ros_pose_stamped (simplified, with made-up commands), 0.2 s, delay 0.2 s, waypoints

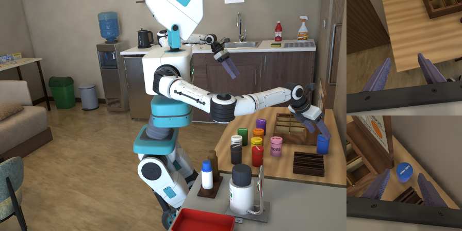R 673 -216 897, 52 30 -80, 49 -87 0, 72. L 371 395 1010, 54 -20 -82, -34 -94 0, 70. Base. Camera 262 -1450 1459, -14 93 -35, 99 12 -8
right_pose: {position: {x: 0.6733, y: -0.2160, z: 0.8973}, orientation: {x: -0.917, y: -0.243, z: -0.307, w: 0.081}}
right_gripper: {position: 0.0716}
left_pose: {position: {x: 0.3712, y: 0.3951, z: 1.0101}, orientation: {x: 0.939, y: -0.165, z: 0.297, w: 0.053}}
left_gripper: {position: 0.0698}
base: {forward: 0.0000, left: 0.0000, turn_left: 0.000}

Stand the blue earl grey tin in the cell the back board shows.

right_pose: {position: {x: 0.6920, y: -0.2054, z: 0.8689}, orientation: {x: -0.916, y: -0.240, z: -0.311, w: 0.079}}
left_pose: {position: {x: 0.3709, y: 0.3953, z: 1.0096}, orientation: {x: 0.939, y: -0.165, z: 0.297, w: 0.053}}
